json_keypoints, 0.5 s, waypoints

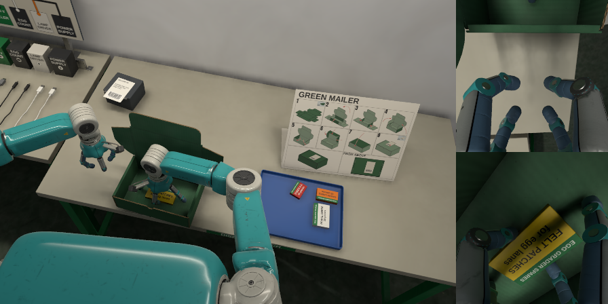R 447 11 865, 0 1 -100, 98 -20 0, 50, tips 0 -31 123, 77 0 122, 0 33 122, -82 0 119. L 486 206 973, 0 0 -100, -83 -56 0, 43, tips 0 28 123, 28 0 123, 0 -29 124, -28 0 123. Base. Camera -133 -191 1983, 57 -1 -82, 7 -100 6
{"right": {"points": [447.1, 10.7, 984.7, 412.4, 18.6, 864.8, 481.2, 4.2, 864.6], "thumb": [0.0, -30.8, 122.9], "index": [76.6, 0.0, 121.9], "middle": [0.0, 32.9, 122.4], "ring": [-82.1, 0.0, 119.4]}, "left": {"points": [485.8, 206.3, 1093.3, 459.5, 188.4, 973.4, 511.9, 223.6, 973.3], "thumb": [0.0, 27.9, 123.3], "index": [27.6, 0.0, 122.9], "middle": [0.0, -28.6, 123.7], "ring": [-27.8, 0.0, 122.9]}, "base": [0.0, 0.0, 0.000]}

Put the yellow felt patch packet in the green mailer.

{"right": {"points": [447.6, 10.0, 983.3, 401.8, 20.1, 863.5, 492.2, 1.2, 863.0], "thumb": [0.0, -43.4, 122.6], "index": [89.6, 0.0, 114.2], "middle": [0.0, 44.0, 123.0], "ring": [-92.7, 0.0, 111.7]}, "left": {"points": [486.2, 206.3, 1093.2, 460.0, 188.4, 973.3, 512.2, 223.5, 973.1], "thumb": [0.0, 28.0, 123.3], "index": [27.9, 0.0, 122.9], "middle": [0.0, -28.7, 123.6], "ring": [-28.2, 0.0, 123.0]}}
